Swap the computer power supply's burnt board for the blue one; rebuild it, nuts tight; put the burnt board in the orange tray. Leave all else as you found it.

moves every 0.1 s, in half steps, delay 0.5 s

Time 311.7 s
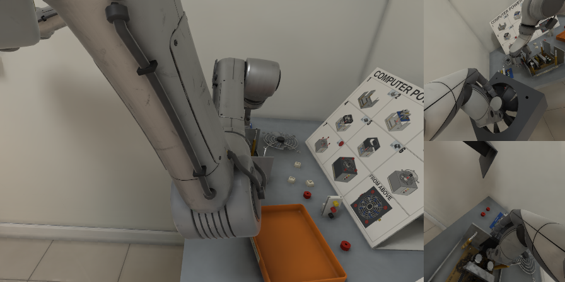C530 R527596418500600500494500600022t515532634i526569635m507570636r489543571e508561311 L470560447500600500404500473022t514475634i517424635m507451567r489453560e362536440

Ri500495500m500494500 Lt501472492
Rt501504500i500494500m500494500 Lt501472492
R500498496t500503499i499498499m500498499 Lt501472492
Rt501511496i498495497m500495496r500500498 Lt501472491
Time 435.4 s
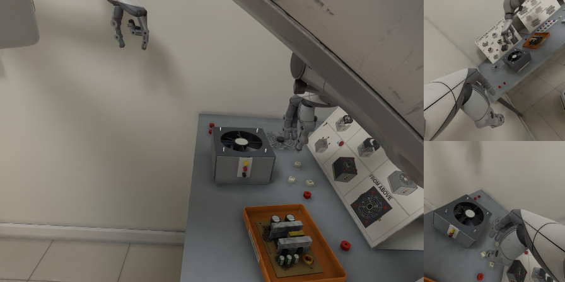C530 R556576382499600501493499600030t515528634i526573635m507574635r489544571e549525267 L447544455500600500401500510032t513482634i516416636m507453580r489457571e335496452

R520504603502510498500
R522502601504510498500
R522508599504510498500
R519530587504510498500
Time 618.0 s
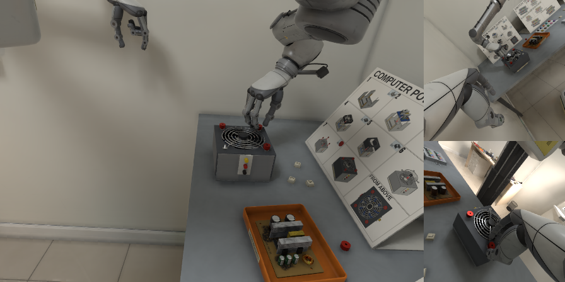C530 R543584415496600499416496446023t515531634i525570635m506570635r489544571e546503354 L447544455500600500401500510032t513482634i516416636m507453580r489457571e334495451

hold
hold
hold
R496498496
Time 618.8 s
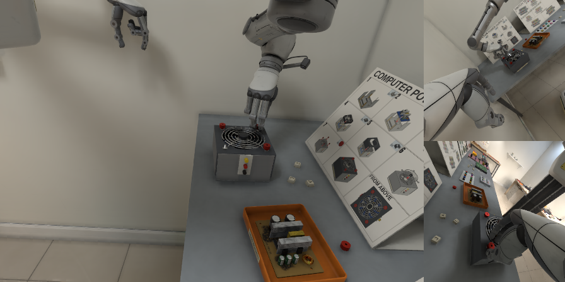C530 R543584415498600496454495411023t515531634i525570635m506570635r489544571e538502363 L447544455500600500401500510032t513482634i516416636m507453580r489457571e334495452

R500502498502504500500t501506500i500496500m501496500
R500502500502506500500i500496500m500495500
R500500498500506500500t500500499i500496500m500495500
R498498496500508500500i500496500m500495500
R498498494500516500500t500498500i500496500m500496500
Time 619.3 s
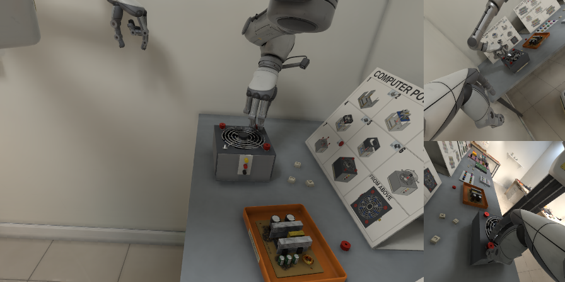C530 R542584415498600496454495411023t515531634i525570635m506570635r489544571e538502363 L447544455500600500401500510032t513482634i516416636m507453580r489457571e334495452

R500498494500536500500t500500501i500499500m499500500
R500498496500560500500t500505499i500499499m500499499r500500499
R500498496502582500500t501510497i499498499m500497498r500500497
R502498494502600500500t501512497i499496499m500496498e559506428
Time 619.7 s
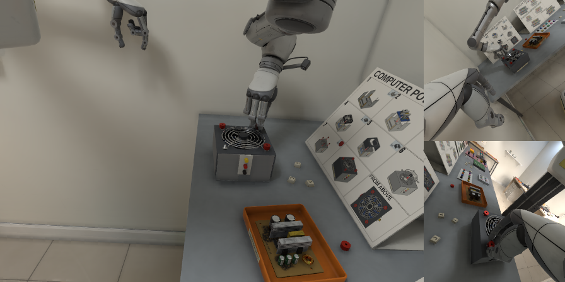C530 R542584416498600496451495413015t516535635i525566635m507565635r489544571e538502364 L447544455500600500401500510032t513482634i516416636m507453580r489457571e334495452

R502498494502608500500t501510497r500500497
R500496492502610502500t501510498i499495499m500496499r500500497
R500496492502610502500t500510497i499494498r500500497e559512382
R500498494502610502500t500510497r500500497e551506382
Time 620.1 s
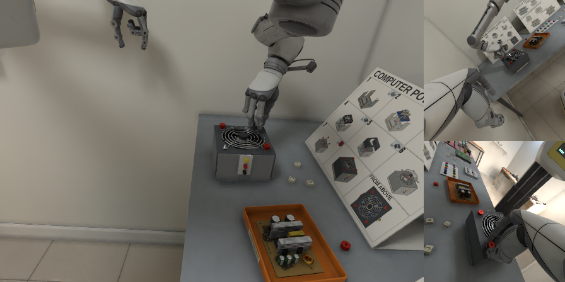C530 R542584416497600496430495428014t516533635i526563635m506562635r489544571e540503361 L447544455500600500401500510032t513482634i516416636m507453580r489457571e334495452

R500500494504610502500t500510497r500501497
R500500494504608500500t500510497i499495498r500501497
R498500494504600500500t500510497r500501497
R496498494504592502500t500509497e497540420
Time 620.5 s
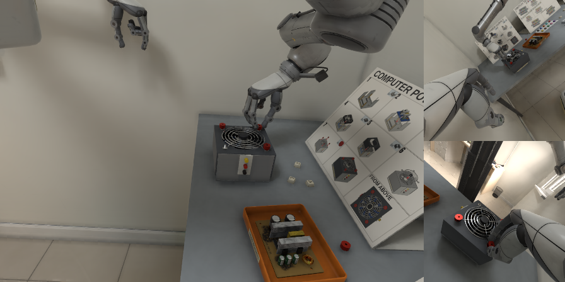C530 R542584416497600499400497504010t516536634i525563635m507560634r489544567e557505336 L447544455500600500401500510032t513482634i516416636m507453580r489457571e334495451

R494498496504590502500t500509498r500501498
R492500496504594500500t500509497
R492500498504598498500t500509498m499495498r500501499
R494498498504604498500t500509497
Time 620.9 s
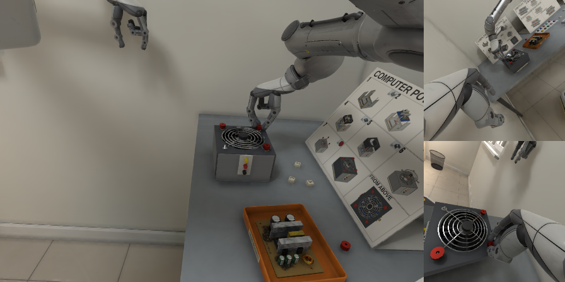C530 R543585416498600501425498567010t516536634i525563635m507561635r489545563e563505319 L447544455500600500401500510032t513482634i516416636m507453580r489457571e334495452

R496498500504610496500t500509498
R496500500502612496500t500509497m500496498
R496500500500610498500t500510497i499494498
R498500500500610498500t500511497
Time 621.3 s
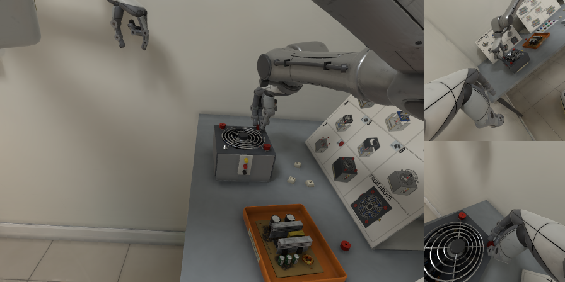C530 R543584415498600502483498598010t516536634i525563635m507561635r489546561e559517304 L447544455500600500401500510032t513482634i516416636m507453580r489457571e334495452

R496500500498602496500t500511497e412542593
R496498500498586496500t500511497
R498500500498560498500t500511497
R498500500498530498500t500511497i499495499
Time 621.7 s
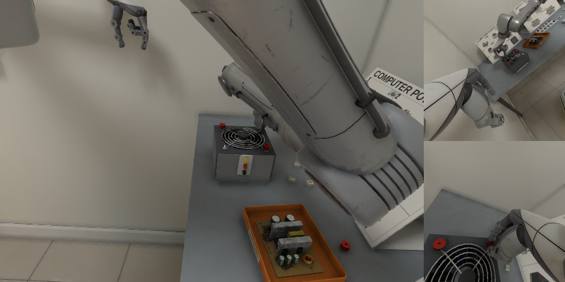C530 R543584415501600504556496583009t516536634i525562635m506559634r489546560e541541304 L447544455500600500401500510032t513482634i516416636m507453580r489457571e335495452

R498498500498510498500t499511497
Rt499510497
Rt499510497
R500498500500494500500t499506498i499497499m500498499
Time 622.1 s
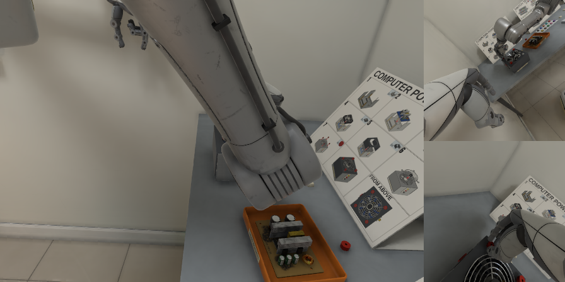C530 R542584415503600502596496526008t516536634i525562635m506559634r489546560e523551320 L447544455500600500401500510032t513482634i516416636m507453580r489457571e335495452

R500496500500480500500t500501500i500499500m500499500
R500494498500456500500t500499500i500501500m500501500e542488462
R500494498500422500500
R502496498502398500500t500499500i500501500m500502500
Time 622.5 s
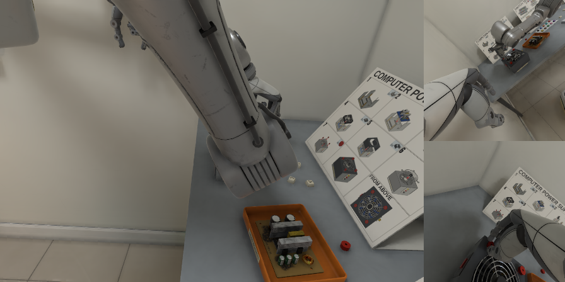C530 R542584415504600501599496513008t516537634i526562635m506559634r489546560e519552325 L447544455500600500401500510032t513482634i516416636m507453580r489457571e335495452

R500498496502388500500t500499500i500502500m500502500e596444414
R500498494502386502500t499496500i500505500m500505500
R500496496502386502500t499495500i500506500m500508501r500498504
R500496498502388504500t499497500r500499506
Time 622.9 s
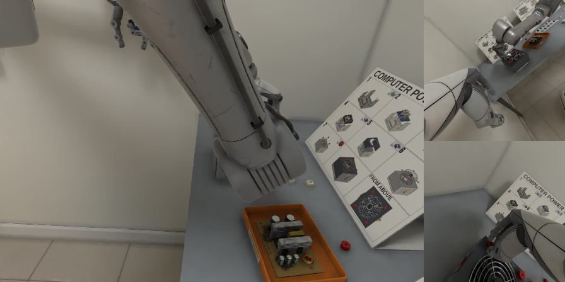C530 R542584415504600501596496528010t516536634i526563636m506560635r489546560e523551321 L447544455500600500401500510032t513482634i516416636m507453580r489457571e335495452

R500496498502392504500m501505501r500499506
R502494498502396504500r500499506
R506494496500406504500r500499505
R508494498500412502500r500499504
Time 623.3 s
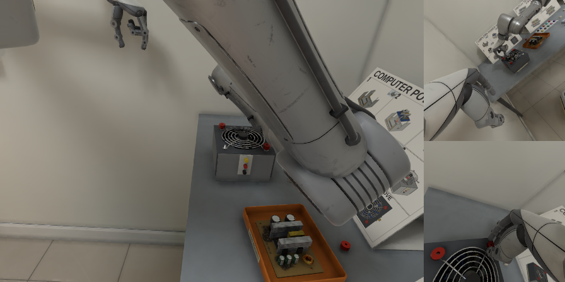C530 R542584416503600503550496586014t516534634i526565635m506562634r489546560e542540305 L447544455500600500401500510032t513482634i516416636m507453580r489457571e334495452

R504494498500410502500
R498492500500400502500
R496492502498392504500
R494494502498388504500
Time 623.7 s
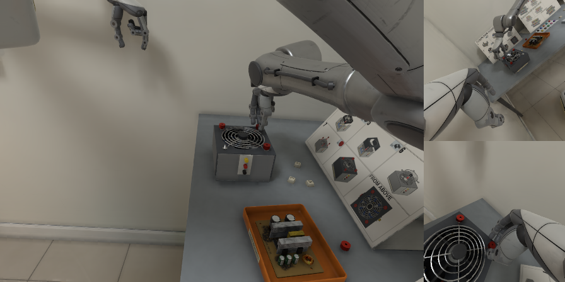C530 R542584415500600503475497597023t515531634i526570636m507570635r489545567e560516305 L447544455500600500401500510032t513482634i516416636m507453580r489457571e334495452

R494496500498386502500
R496496500498386500500
R496494500496386500500e420486637
R496494498496386498500
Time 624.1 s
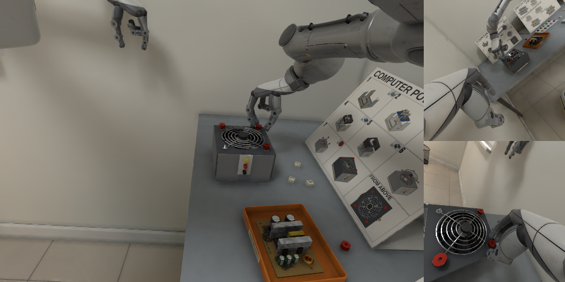C530 R543584415498600503421497561023t515531634i526570636m507570636r489544571e563504319 L447544455500600500401500510032t513482634i516416636m507453580r489457571e334495452

R496496498498386498500
R498498496498386498500e433490577
R498496496496406496500
R498494498496448496500
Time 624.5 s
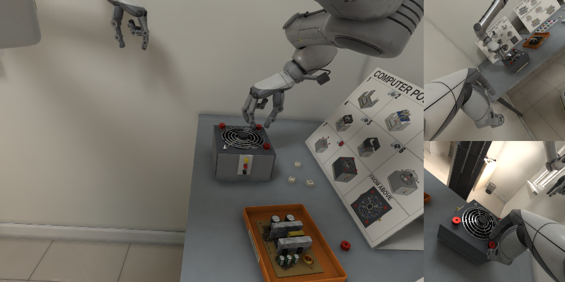C530 R543584415496600501401496485023t515531634i526570636m507570636r489544571e553505343 L447544455500600500401500510032t513482634i516416636m507453580r489457571e334495452

hold
R500498496
hold
R500500496t501503500i500497500m500496500
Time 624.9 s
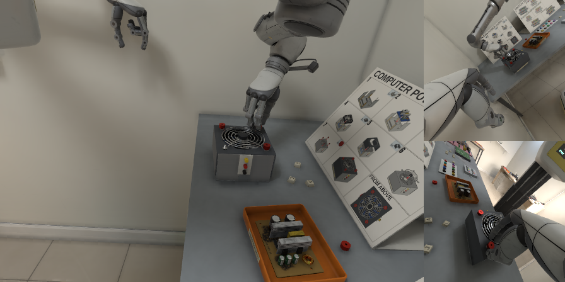C530 R542584416496600498443496418023t515531634i526570636m507570636r489544571e540502361 L447544455500600500401500510032t513482634i516416636m507453580r489457571e334495452

R498502496500502500500t501505500i500495500m500495500
R498502496502504500500i500495500m500494500
R500500496502506500500t501504500i500494500m500494500
R500500496500508500500t500501500i500499500m500499500
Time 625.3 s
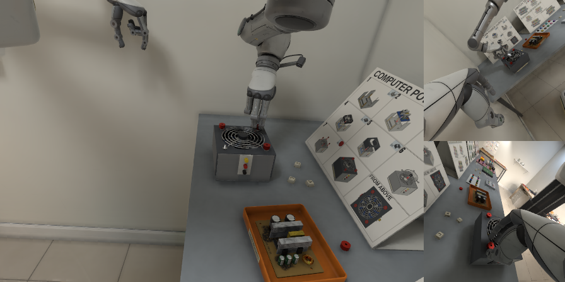C530 R542584416498600496462495407023t515531634i526570636m507570636r489544571e538502364 L447544455500600500401500510032t513482634i516416636m507453580r489457571e335495452

R500500496500510500500t500505498i500498499m499499498r500500499
R500498496500522500500t501510497i499497498m499497497r500500497
R500498496500544500500t501509497
R500498494500570500500t500508498m500497499r500500497
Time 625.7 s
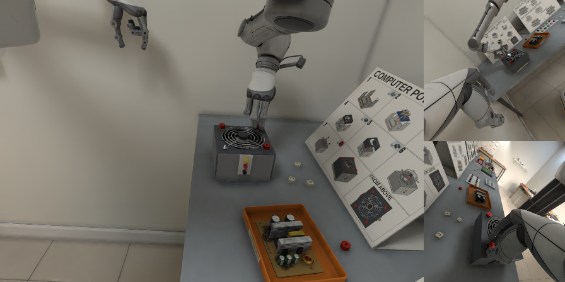C530 R542584416499600496461496408016t516534634i526566636m507565636r489544571e537502364 L447544455500600500401500510032t513482634i516416636m507453580r489457571e334495451

R498498492502592500500t500508498i499497499r500500497e544508454
R498498494502606502500t500509498i499496499r500500497e559510426
R500498494502612502500t500510497r500500497
R500498494502614502500t500510497r500501497e569510389
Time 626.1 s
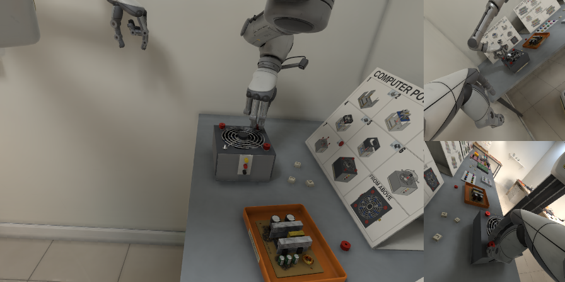C530 R542584416498600496453496412011t516536634i526563635m506563634r489544570e538502364 L447544455500600500401500510032t513482634i516416636m507453580r489457571e334495451

R500498494502614502500t500510497m500497500r500501497
R498500494504612502500t500509497i499495498r500501497
R500500496504614500500t499509498m500496499
R500500496504608500500t499508497r500501498e534490399
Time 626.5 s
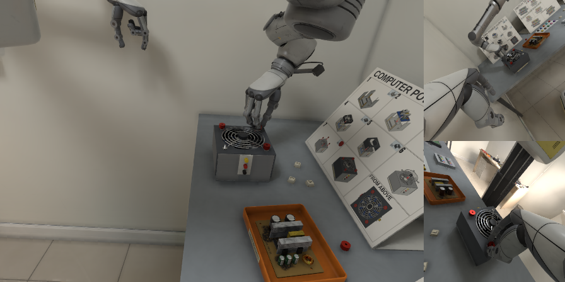C530 R542584416497600497411497455010t516536634i525563635m506562634r489544566e546504354 L447544455500600500401500510032t513482634i516416636m507453580r489457571e334495451

R500502496504598502500t499508498e519498419
R498502496504590502500t499507497r500502499e497540424
R496502496504588502500t498503499i500496499m500498499r500501500
R494500498504590500500t498503499i500497499r500500502
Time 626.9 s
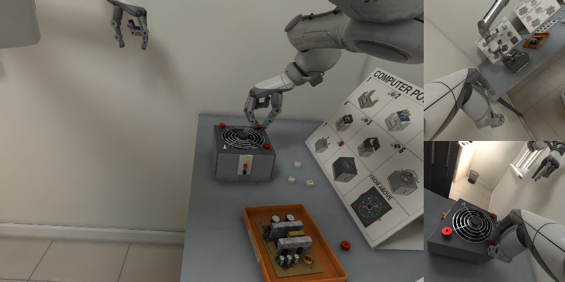C530 R542584416497600500406497534009t516538633i525563635m506563635r489545562e559505329 L447544455500600500401500510032t513482634i516416636m507453580r489457571e334495451

R494500498504596498500t498503499r500499503e430628457
R496500498504606498500t498504499
R498500498502612496500t498505499r500499502
R498500498500614496500t498504499i499498500
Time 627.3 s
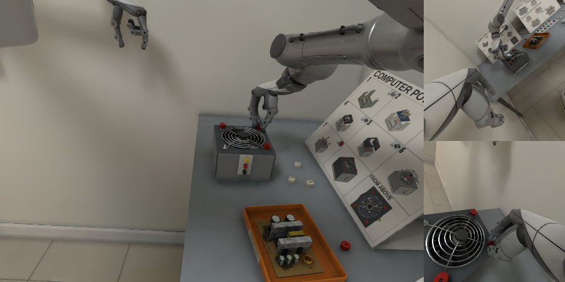C530 R543584415498600501452498587009t517538633i525563635m507563635r489546560e564506311 L447544455500600500401500510032t513482634i516416636m507453580r489457571e334495451

R498500498500614496500t498504499e401584566
R498502498500614496500t498504499
R498502498500604496500t498504499
R498502498498584498500t498505499e429524583
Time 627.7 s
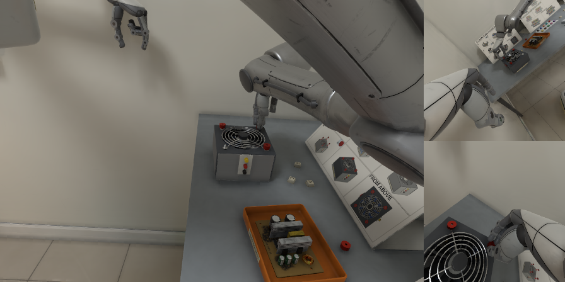C530 R542584416499600503518497598010t516537633i526562634m507563635r489546563e551530301 L447544455500600500401500510032t513482634i516416636m507453580r489457571e334495452

R498502498498558498500t498505498
R500500498498528498500t497505499
R500500496498510498500t497505498
Rt497504499
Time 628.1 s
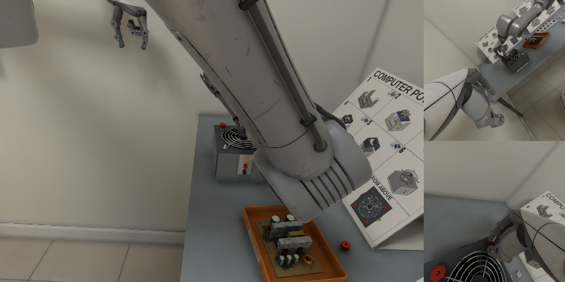C530 R542584416502600503584497554009t516537634i525562635m507562634r489545564e531548313 L447544455500600500401500510032t513482634i516416636m507453580r489457571e335496452

Rt497505498i500498499m500499500
R500500496498492500500t498503499
R500496496498478500500t499500500i499500500m500501500
R500496496500452500500t500499500i500501500
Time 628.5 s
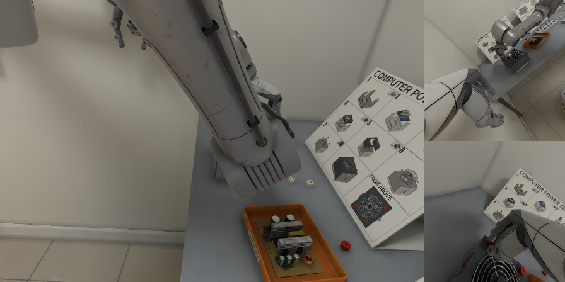C530 R542584416504600502599496514008t516537634i525562635m507562634r489545564e520552324 L447544455500600500401500510032t513482634i516416636m507453580r489457571e335496452

R500496498502420500500i500501500e571474429
R500496496502396500500t500498500i500501500m500502500
R502496496500388500500i500502500
R500498496502386502500t499495500i500505500m500505500e597422432
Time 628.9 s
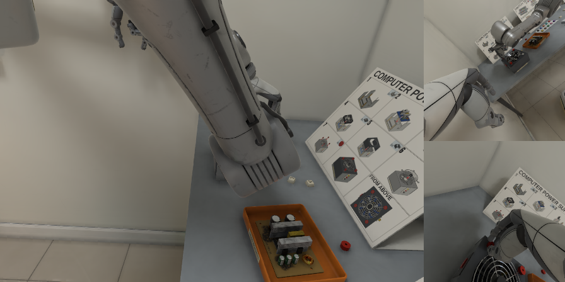C530 R542584416504600501599496514008t516537633i526561635m507561634r489545564e520552324 L447544455500600500401500510032t513482634i516416636m507453580r489457571e335496452

R498496498502386502500t500497500m500504500
R500496498502388504500i500504500m500504500r500499502
R500494498502392504500t500499501i500503501m500503501r500499504
R502494498502398504500r500499505
